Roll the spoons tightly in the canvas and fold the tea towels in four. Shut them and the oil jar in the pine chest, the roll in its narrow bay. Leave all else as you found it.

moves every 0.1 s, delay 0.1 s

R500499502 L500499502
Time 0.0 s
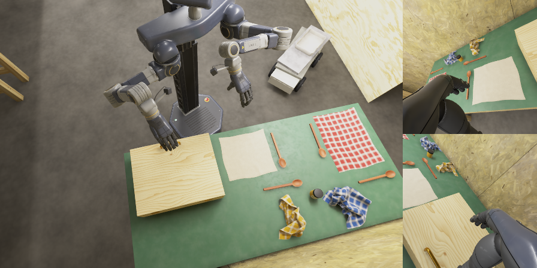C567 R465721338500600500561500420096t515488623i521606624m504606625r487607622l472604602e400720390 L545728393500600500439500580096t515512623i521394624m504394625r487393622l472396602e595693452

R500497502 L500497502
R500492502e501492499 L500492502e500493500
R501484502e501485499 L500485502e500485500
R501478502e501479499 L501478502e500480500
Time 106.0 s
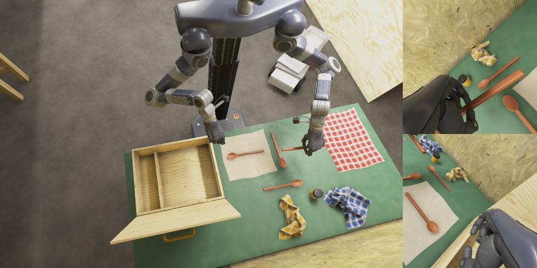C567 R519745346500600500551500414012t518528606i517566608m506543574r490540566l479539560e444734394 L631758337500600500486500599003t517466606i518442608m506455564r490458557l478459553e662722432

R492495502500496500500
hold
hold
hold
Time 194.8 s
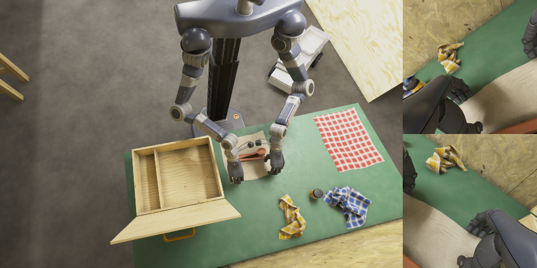C567 R552795312511599499523496403049t515514624i521579625m504579625r487580622l472582610e475748384 L594794322491599494476504597051t515486624i521420625m504421625r488420622l473418609e637744418

R499506501501500500500e501499499 L500506501
R500505502 L500503501
L500501501
L500500501
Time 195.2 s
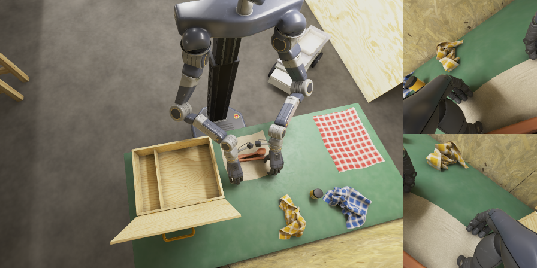C567 R551798312511599500524497403049t515514624i521579625m504579625r487580622l472582610e475748384 L594797322490599494476504597051t515486624i521420625m504421625r488420622l473418609e636744418

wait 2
R500500500 L500500501
R500501500 L500502501
R500502501 L499503501
R500503501 L499504501
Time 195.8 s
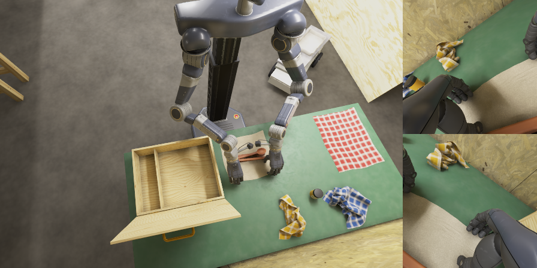C567 R552798312511599499523497403050t515514624i521579625m504579625r487580622l472582610e475747384 L594798322490599494476504597051t515486624i521420625m504421625r488420622l473418609e636745418

hold
R500503501
hold
Rt500500501 L500503500
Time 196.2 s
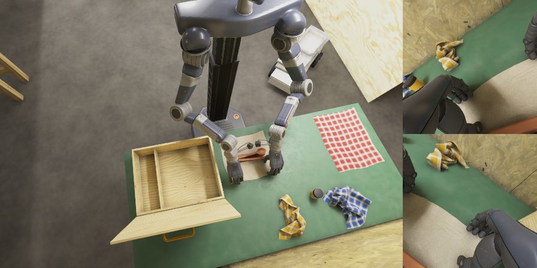C567 R552798312511599499523497403049t515514624i521579625m504579625r487580622l472582610e475747384 L594798322490599494476504597051t515486624i521420625m504421625r488420622l473418609e636744418

hold
Lt501500501
R500504501
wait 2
Rt501504500i500498500m500499500r500494500l500494499 L499503502t501495499i500502500m500501499r500506500l500506500
R499503502t501511498i500494499m500497499 Lt501486498i499507500m500504499
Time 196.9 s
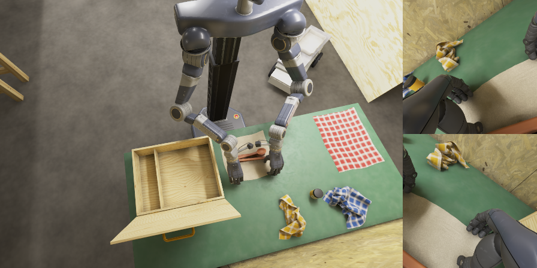C567 R552798312511599500524497403049t515514625i521579625m504579625r487580622l472582610e475747383 L594798322490599494476503597051t515486625i521420625m504421625r488420622l473418609e636744418

R499503503t502521496i500490499m500495499 L499503503t502476496i499512499m500507499
R499503503t502529492i499486497m500491498r500496500l500497500 Lt502472493i499514498m500509499r500503500l500503500
R499502503t502524494i499487498m500491499r500496500l500496500 L499502502t502478494i500513498m500509499r500505500l500505500
R499502504t500510498i500492499m500492500r500494500l500494500 L499502504500500500500t500493499i500507499m500507500r500508500l500507500
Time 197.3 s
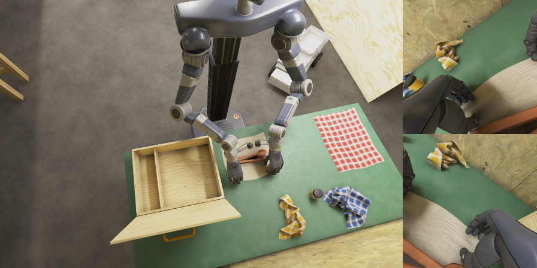C567 R551798312511599499524497403017t517538620i521566623m504573624r487573622l472575609e475748384 L594798323490599494476504597015t517461620i520434624m504428624r488426622l473425609e635745419

R499503504t500499501i500498500m500496500r500496500l500496500 L499502505t499502501i500502500r500506500l500505500
R499503505t499489504i500505501m500500501r500499500l501500500 L499502504t499511504i500495501m500499501r499500500l500500499
Rt498482505i500508502m500502502r500502500l501503500 L499502504t498517505i500492502m500497502r500497500l500497500
R500504504t498482504i501508502m500503502r500503500 Lt499517504i501492502m500496502r500496500l500496500
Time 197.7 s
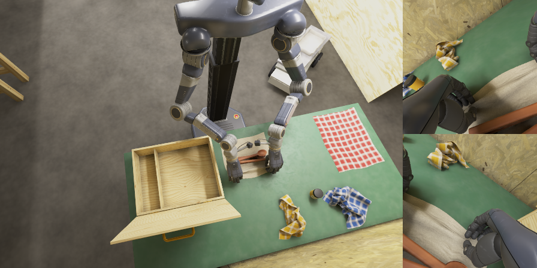C567 R551798313511599499524496403010t517540620i520563623m504568623r488569621l472571609e475748385 L594798324491599493476504597011t516460620i520437624m504433624r488432622l472430609e635745419

R500505504t499490502i501504501m500501502r500501500l500500501 L499503503t499510502i500497501m500498501r500499500l500499500
R499505505t499492502l500499500 L499504504t499507501m500498501
Rt500500501i500499500m500501501r500495500l500495500 L499504504t500500501m500499501r500506500l500506500
R499506505t500511498i499494499m500498500 L499504504t500493499i500504499m500502500r500506500
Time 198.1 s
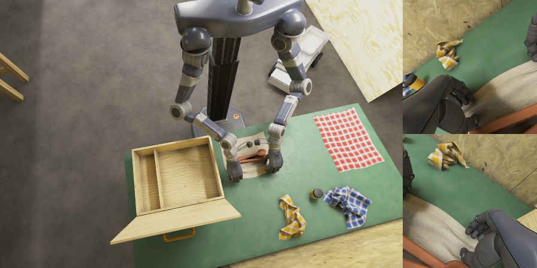C567 R551798314511599498523496403027t516527624i521570625m504570625r488571621l473572609e474749386 L594798324490599493476504597027t515472623i521431625m504430625r488430622l472428609e635746420

R499506505t502521494i499489498m500495499 L499504504t501485496i500508498m500505499
R499505505t502524491i499487496m500493498r500498500l500498500 L499504504t502477492i500513497m500507498
Rt502518493i500490497m500493499r500497500l500497500 L499503504t502479492i500511497m500507499r500501500l500502500
R499504504i500493498m500494499r500497500l500496500 L499503504i500508498m500505499r500502500l500502500
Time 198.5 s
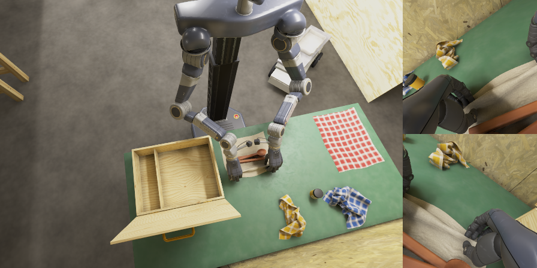C567 R551798315511599499524496403001t517546618i520560623m504565623r488565621l473568609e474749387 L593798325491599493476504597002t517455619i521440623m504435623r488435622l472433609e635746421

R499504505r500497500 L499503504i500507498m500505500r500503500l500503500
R499504505t501509497i500491498m500496500r500498501l500497500 L499503504t501491497i499509498r500503500l500503500
R499504504t501509496m500496500r500498501 L499503504t501491496i499510497m500504499l500503500
R499504504t501510496i500490497r500498501l500498500 L499503504t501490496i499511497m500504500r500502500l500503500
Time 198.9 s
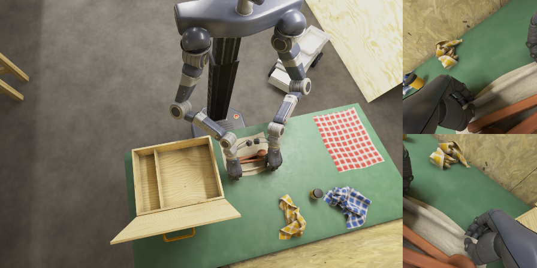C567 R551798316511599498524496403000t517547619i521560624m504562623r488561621l473564609e474750388 L593798326491599493476504597000t516452619i521440624m504440623r488439621l472437609e635747422

R499505504i499489497m500496500r500498500l500497500 Lt501492497i500510497m500503500r500502501l500503500
R499505504t500508497i499490497r500498500 Lt501495498i500508497m500502500
Rt500506497i499491497 Lt501497500i500507498m500501501r500502500l501502500
Rt500504499i500493498m500498500l500499500 Lt500501501i500505499m500500501
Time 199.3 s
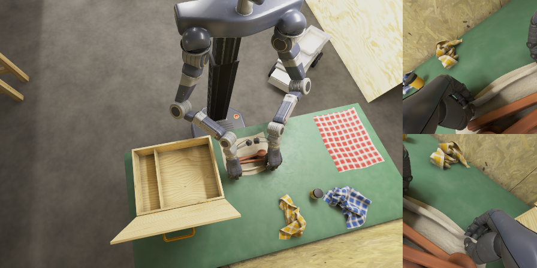C567 R551798316511599498524496403000t517547619i521560624m504560623r488559621l472561609e474750388 L593798326491599493476504597000t516452619i521440624m504441623r488442622l472440609e635747422

R499505503501500501500t499501500i500494498l500499500 Lt500504502i500503499m500499501
Rt499499501i500496499m500500501r500499501 Lt500505502i500502499r500501500l500501500
Rt499497501 Lt500506502i500501500
Rt499496502i500498499m500501501 Lt500505502i500500501m500498502
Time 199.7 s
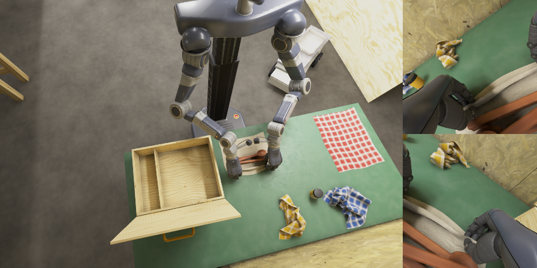C567 R551798316511599498524496403000t517546620i521560624m504560623r488557621l472560609e474750388 L593798326491599493476504597000t516457621i521441624m504441623r488443621l473441609e635747422

Rt499495502i500499500 Lt500505502i500499501
hold
Rt500497501 Lr500501500l500501500
Rt500497501i500501500 Li500499500
Rt500502500i500498500m500500501 Lt500498500i500501500m500500501
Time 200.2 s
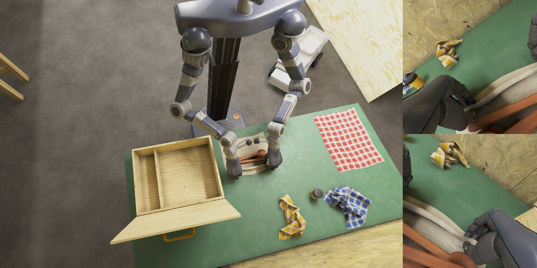C567 R551798316510599498524496403003t516541622i521559624m504560623r488557622l472559609e474750388 L593798326491599493476504597004t516460623i521441625m504441624r488444621l472442609e635747422

R499504502t501513495i500493498m500497500 Lt501488496i500507498m500502500
Rt503524489i499487495m500494499l500499500 L499503502t503477489i499513495m500506498
Rt503525487i499485494m500493498r499499500 L499502502t503473486i499515494m500507498r500501500l500501500
R499503502t503525487l500498500 Li499515493
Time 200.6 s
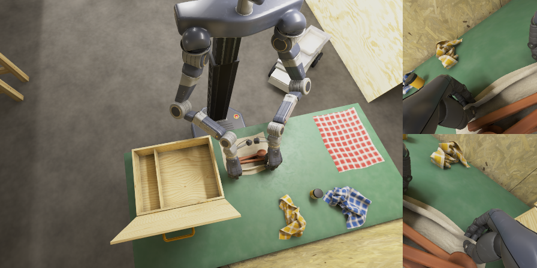C567 R551798316510599498524496403000t516544622i521558624m504559623r488556622l472559609e474750388 L593798326491599493476504597000t516455622i521443625m504443623r488445621l472443609e635747422

Ri499484494m500493498 Li499516493
R499503502t503525486i499483493r500499500 Li499517493m501507498r499501500l500501500
Rm500493498l500499500 L500503502i499518493
R499503502m501493498
Lt504477487
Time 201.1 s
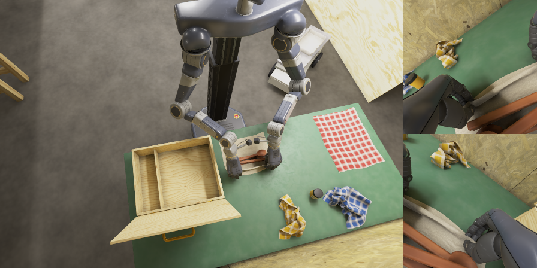C567 R551798316511599499524496403000t515544622i519559625m504558624r487554621l472557609e474750388 L593798327490599493476504597000t515452621i520441625m504443624r487446621l472444609e635747422

Rl500499500 L500502502i500519492
Rt504525486 Ll500501500
Ri500482493m500493497 Lr500501500
L499503502m500508497
hold
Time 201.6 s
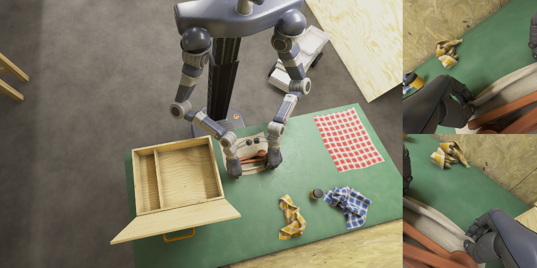C567 R551798316511599499524496403000t516545621i519559625m504557624r487554621l472556609e474750388 L593798327490599493476504597000t516452621i522441625m505443624r487447621l472445609e635747422

hold
Rm500494498
Rr500499500
R499502501500500500500 L500502502500500500500
R499500502499500500500 L500500503499500500500
R498498503498500499500t503525487 L499498503498500499500
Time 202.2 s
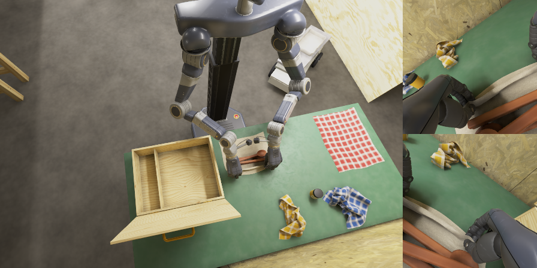C567 R551798316511599498524496403000t516546621i518560625m504556623r487554621l472556609e474750389 L593798327491599493476505597000t516452621i522441625m504443624r487447621l472445609e635747422

R498495504496500499500i501480492 L499495504497500499500
R499492504495500499500 L499493504496500499500
R499492504496500499500m500494498l500499500 L499492504495500499500
R499493503496500499500r500499500 L500492504495500499500
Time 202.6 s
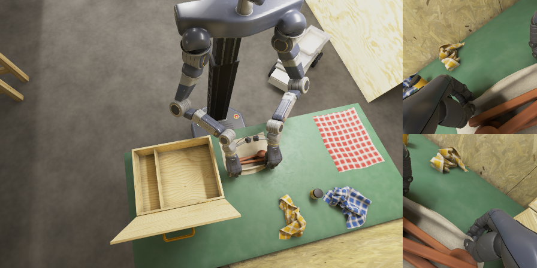C567 R550796317512599493524490403000t516546621i518560625m504556624r487553621l472556609e473752393 L593796328492599488476510597000t516452621i522441625m504444624r487447621l472445609e634748425

R499493503495500499500i502479492m501493497 L500493504496500499500
R499493504495500498500t503525486 L499494504496500499500
R498494505496501498500t503525486l501499500 L499494504495500498500
R498494506496500499500 L499494505495500498500
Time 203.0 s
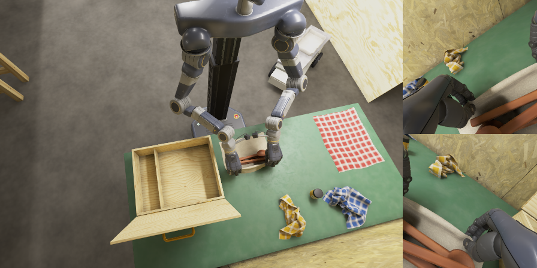C567 R550793318515598486523482404000t517547621i521560626m505555624r487553621l472555609e473754399 L592793329494598480477518596000t516452621i522441625m504444624r487447621l472445609e633750431

R498494506495500499500i499479491 L499494506496500499500
R498494506495500499500 L499495506496500499500
R498495507495500499500 L499495506495500499500
R498495507495500499500e500503513 L499495506495500499500
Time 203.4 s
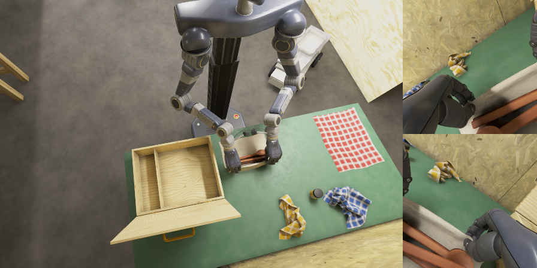C567 R549790320516597479523476406000t516547621i519560626m505555624r487553621l473554609e474756404 L592791331496597475477524594000t516452621i522441625m504444624r487447621l472445609e631752435

R498494506495500499500e499502512 L499495506495500499500
R497495506496500499500 L500496506495500499500
R497495507496500499500 L499496506496500499500
R498496507495500499500 L500496507496500498500
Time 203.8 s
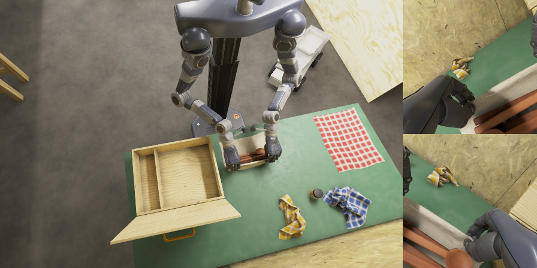C567 R549788322518595473523469408000t516547621i519560626m505555624r487553621l473554609e473757411 L592789332497595468477531592000t516452621i523441625m504444624r487447621l472445609e630753440

R498496507495500499500 L499496507495500498500
R497496508495501499500 L499497507494500499500
R496497508494501499500 L499498508494500499500
R497498508494500499500 L499498508495500499500
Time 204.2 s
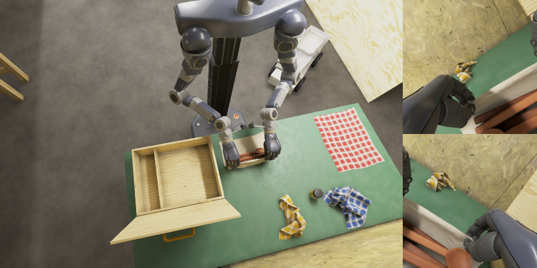C567 R548787325519592465522462410000t516547621i519560626m505555624r487553621l473554609e471756415 L591787335499592460478539590000t516452620i523441625m504444624r487447621l472445609e629754445

R497498508495500499500 L500498508495500499500
R497498507496500499500 L500498507495500499500
R498499506497500499500 L500499505496500499500
R498499504498500499500 L500499503
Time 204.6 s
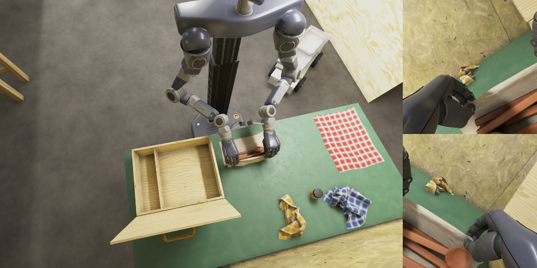C567 R548786328521589459521455413000t516547621i519560626m505555624r487553621l473554609e466755417 L591786337500588453479546587000t516452620i523441625m504444624r487447621l472445609e630753449

hold
hold
hold
R499500502499500500500e496498496 L500500503
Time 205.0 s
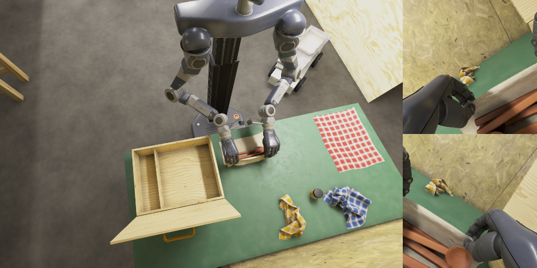C567 R547786328522588458521454414000t516547621i519560626m505555624r487553621l473554609e465754417 L591786338500588453479546586000t516452620i523441625m504444624r487447621l472445609e630753450

R498500503e493497495 L500500505499499499500
R498500504498500500500e493496495 L500500506498499499500
R497500505497501500500e492496496 L499500507497500499500
R497500506497501500500e492495497 L499499507497500499500
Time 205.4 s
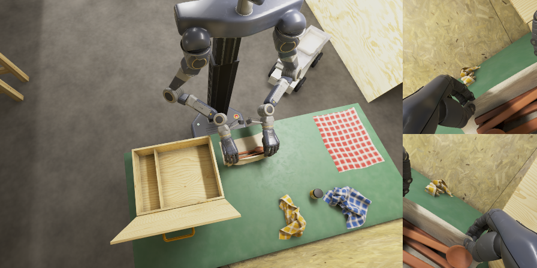C567 R547786330522587456521451415000t516547621i519560626m505555624r487553621l473554609e463753416 L590786339502587451479548585000t516452620i523441625m504444624r487447621l472445609e631753451

R497500506497500500500e492495497 L500499508497500500500
R498500506497500499500e492495496 L500500508497500500500
R497500506497500499500e492496495 L499501507497500499500
R497500506497500500500e492496495 L499501507497499499500
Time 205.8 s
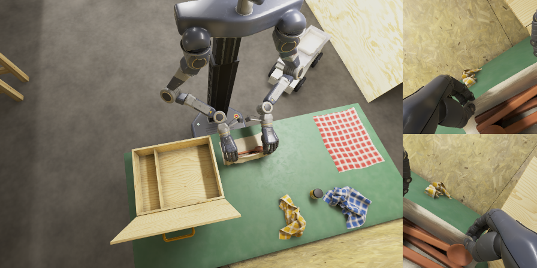C567 R547786332523585452520447417000t516547621i519560626m505555624r487553621l473554609e459751414 L590786342502585447480552583000t516451620i523441625m504444624r487447621l472445609e633752453

R497500506497501500500e493495494 L499501508497499499500
R497501506497501499500e494495494 L500501508497500499500
R498502506497500499500e494496495 L500502507497500499500e509495498
R497502505497500500500e495497497 L500502507e510495495
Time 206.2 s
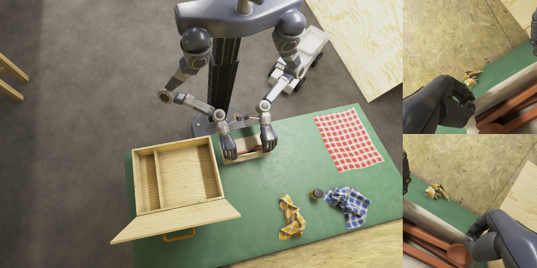C567 R546786335524582448520443420000t516547621i519560626m505555624r487553621l473554609e455749412 L589787345504582443480557580000t516451620i523441625m504444624r487447621l472445609e635750454

R497502505497500500500e496497498 L499502507498500499500t503478488e508495495
R497503505497501500500e497497497 L499502507497500499500
R497503506497501500500e496497494 L500503507497500499500
R497503506497500499500e496496493 L500503507497500499500
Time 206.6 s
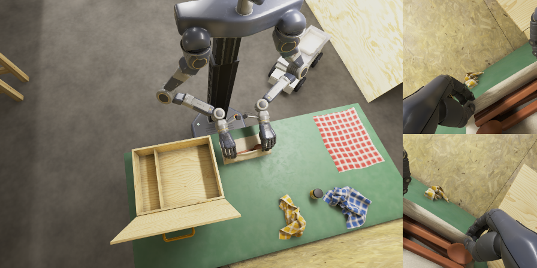C567 R545787337524580445519440422000t516547621i519560626m505555624r487553621l473554609e454748411 L588788347504580440481560578000t516451620i523441626m504444625r487447621l472445609e637749453

R497504506498500499500e496496493 L500504507i497520492m500508496l500501500
R497504505498501500500e498497495 L500504506498499500500
R498503505497501500500 L500503506497499500500r500501500
R498503504 L500502505
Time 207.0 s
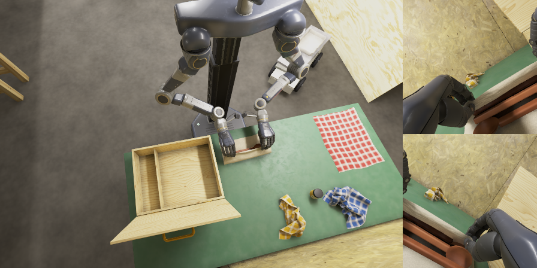C567 R545788339525577441519437425000t516547621i519560626m505555624r487553621l473554609e453746408 L588789350505577436481563575000t516451620i521440626m503444624r487447621l472446609e638748453

R498502503499500500500 L501502504499500499500e504499496
R498501502499500500500 L501501503
R498500500
hold
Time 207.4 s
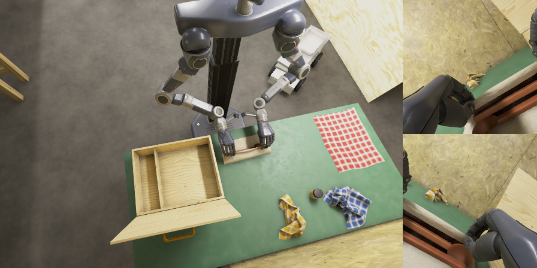C567 R545789340526576440518435426000t516547621i519560626m505555624r487553621l473554609e453746408 L588790351505576436482564575000t516451620i521440626m503444624r487448621l472446609e639748452

hold
hold
R499500498 L502500499 B499500500
R499500496 L502500497 B497500500
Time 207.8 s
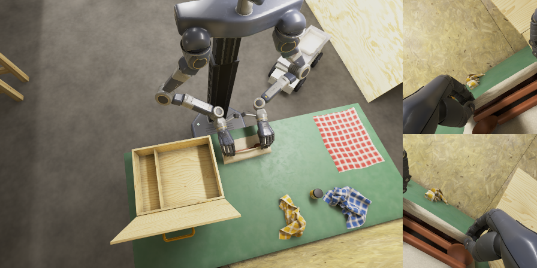C567 R545789340525576440518436426000t516547621i519560626m505555624r487553621l473554609e453746408 L588790351505576436482564575000t516451620i521440626m503444624r487448621l472446609e639748452

R499500495 L502500495 B495500500
R500499494 L502500494 B492500501
R500499491 L503500493 B490500501
R500500489 L503499491 B489500501
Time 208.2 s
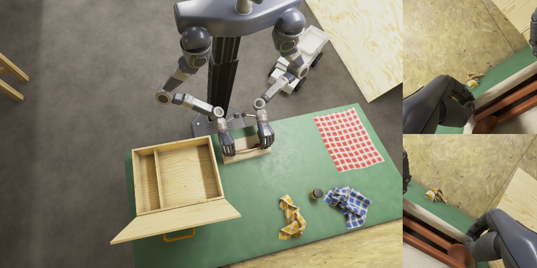C567 R545789340526576440519436426000t516547621i519560626m505555624r487553621l473554609e453747410 L588790350505576436482564575000t516451620i521440626m503444624r487448621l472446609e638749454

R501500488 L504500488 B488500501
R502500486 L505500486 B486500501
R502500485500501500500 L504500486 B485500501
R501499485 L504500486 B485500501
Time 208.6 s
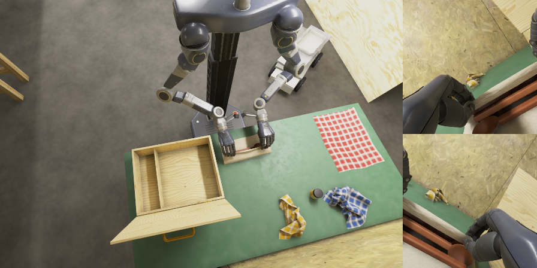C567 R545789340526576440519436426000t516547621i519560626m505555624r487553621l473554609e454748414 L588790351505576436482564575000t516451620i521440626m503444624r487448621l472446609e635750458

R501499485 L505500486 B485500501
R501500484 L504500485 B484500501
R502500484 L505500485500500500500 B484500501
R502499486 L505499486 B485499501
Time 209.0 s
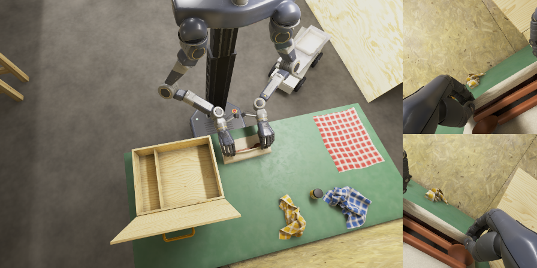C567 R545789340526576441519436426000t516547621i519560626m505555624r487553621l473554609e456750420 L588790351506577436481564575000t516451620i521440626m503444624r487448621l472446609e630752463

R501499487 L504499487e489505498 B486499501
R500500487 L503500488e489505498 B487500501
R500500488500501500500 L503500490e492504497 B489500500
R501499490 L504499491e494503497 B491500500
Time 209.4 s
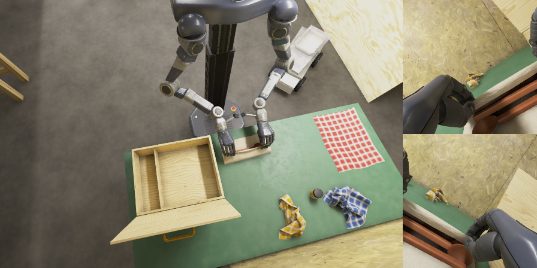C567 R545789340526576440519436426000t516547621i519560626m505555624r487553621l473554609e458752426 L588790351506577436481564575000t516451620i521440626m503444624r487448621l472446609e623755469

R501500492 L504500493e495502498 B493500501
R499500494 L503500495e496501498 B494500501
R499499497 L502500497e498501499
Le499500499 B498500500
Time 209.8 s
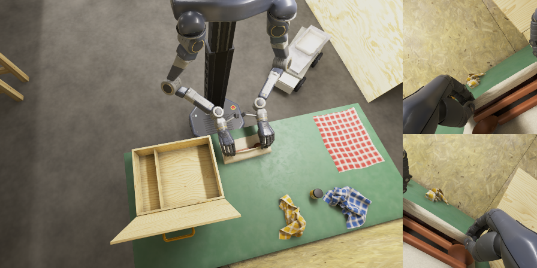C567 R545789340526576441519436426000t516547621i519560626m505555624r487553621l473554609e459752428 L588790351506577436481564575000t516451620i521440626m503444624r487448621l472446609e621755470

hold
R499500499 L502499500500500500500
hold
hold
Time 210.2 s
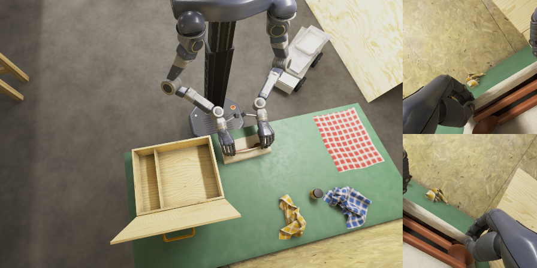C567 R545789340526576440519436426000t516547621i519560626m505555624r487553621l473554609e459752428 L588790351505576436482564575000t516451620i521440626m503444624r487448621l472446609e620755470

hold
R500499501500500500500 L500499501
R500500502 L500500502499500500500
R499500502499500500500 L499500503i499521491
R499501503498501499500t502518491i501482494m500495498 L499501504498500500500
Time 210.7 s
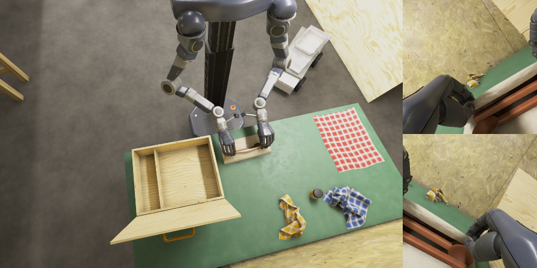C567 R545789341526576440519436426000t516547621i519560626m505555624r487553621l473554609e459752428 L588790351505576435482565574000t515451620i521440626m503444624r487448621l472446609e621755471

R499501504497501499500t501511496i502486496m500498499 L498502505497500499500
R500501505t500508497i502488496 L499502505497500499500t502478488
R500501505498500500500r500499500 L499502505m501507497
R499502505498500500500 L499502505498500500500
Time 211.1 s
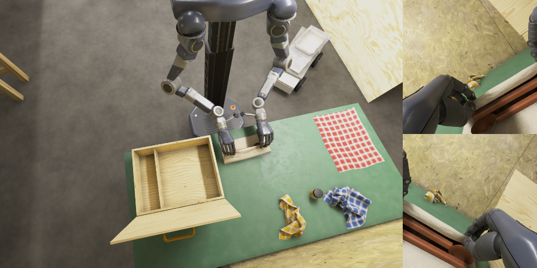C567 R545790342526574438518433428000t517546622i521560626m505555624r487553621l473554609e459752429 L587790352506574433482567572000t518450620i525441626m503445624r487448621l472446609e621755471

R499502504498500499500 L498502505
R499502503t499509496i499488496 L499502504498500500500
R499502503499500500500t500510496 L499501503
Rt499509496 L499500502
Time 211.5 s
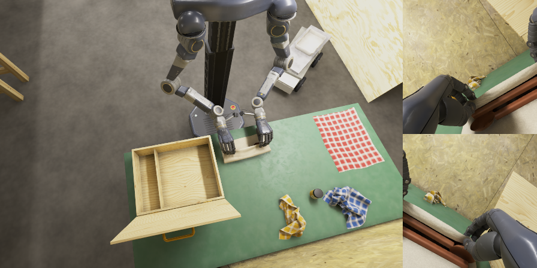C567 R544790343527572436517431430000t517546622i522559626m505555624r487552621l473554609e458752429 L587791354506572431482569570000t518450620i525441626m504445624r487448621l472446609e622754471

hold
hold
hold
hold
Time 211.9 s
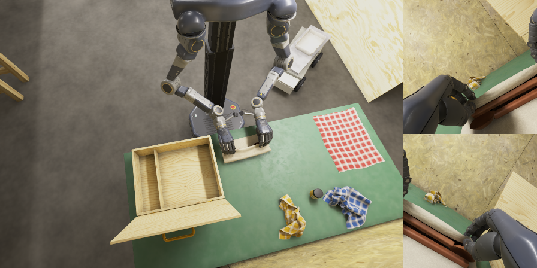C567 R544791343526572436517431430000t517546622i522559626m505555624r487552621l473554609e458752429 L587792354506572431482569570000t518450620i525441626m504445624r487448621l472446609e623754471

R500498501t499507498i499490497m500499500r500501500 L500499501t501482490i495518493m501506497r500499501l500499500
R500497501t498498500i499495498m500501500r500505500l499504500 L500498501t499496498i495511496m500502499r500496501l500496500
R500497501t498488502i499502499m499506501r500510500l500507500 L500497501t498514503i497501499m500494501r500491500l500492500
R500498501i499501499m500504501r500508500l500507500 L500497501t498516504i497500499m500495501r500493500
